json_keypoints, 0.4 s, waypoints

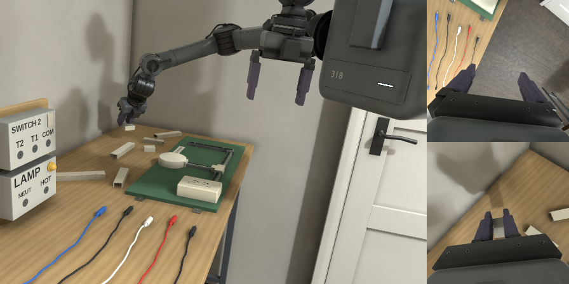R 378 -796 68, 10 -61 -78, -99 -15 0, 25. L 319 -21 334, 1 -3 -100, -91 42 -2, 94. Base. Camera 822 552 451, -52 -81 -29, -86 50 12
{"right": {"points": [366.5, -721.8, 162.3, 400.1, -792.2, 68.3, 355.7, -799.0, 68.3]}, "left": {"points": [317.8, -17.2, 454.1, 267.1, 3.0, 333.0, 370.7, -44.5, 335.3]}, "base": [0.0, 0.0, 0.000]}

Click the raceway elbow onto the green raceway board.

{"right": {"points": [269.7, -685.2, 177.7, 326.4, -735.8, 83.0, 295.7, -756.7, 83.1]}, "left": {"points": [317.7, -17.3, 454.1, 267.0, 3.0, 333.0, 370.7, -44.5, 335.3]}, "base": [0.1, 0.1, 0.000]}
